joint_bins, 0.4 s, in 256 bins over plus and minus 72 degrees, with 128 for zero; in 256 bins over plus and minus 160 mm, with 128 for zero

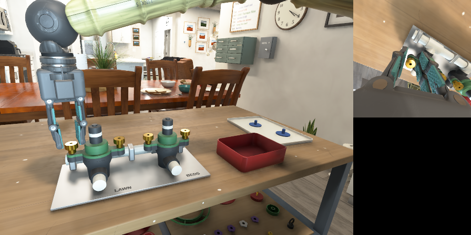R joints 112 -17 64 66 124 72 71, 698 393 918, 0 0 -100, 2 -100 0, 31. Torso joints 567. Camera 221 424 1105, 79 -53 -31, -55 -83 4

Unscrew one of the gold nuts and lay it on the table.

131 128 124 130 132 124 159 44 128
